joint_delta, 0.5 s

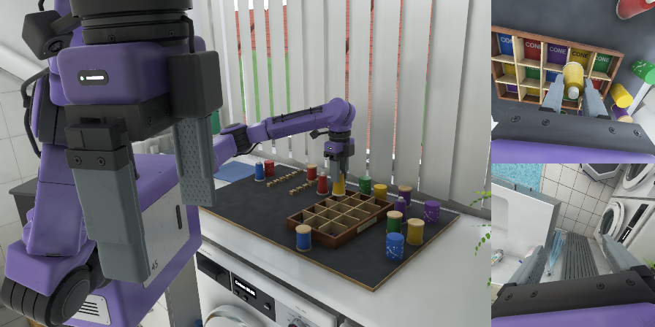R joints 162 -8 -52 59 86 -154 25, 403 -409 494, 0 0 -100, 0 100 0, 94. L joints 108 90 85 87 -44 -130 13, 424 582 139, 0 0 -100, 51 86 -1, 32. Torso joints 740. Base. Camera 546 -631 622, -32 89 -33, 95 31 -7

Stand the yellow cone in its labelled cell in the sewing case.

R500500500500500500500500 L495512489483472527452468 B500500500
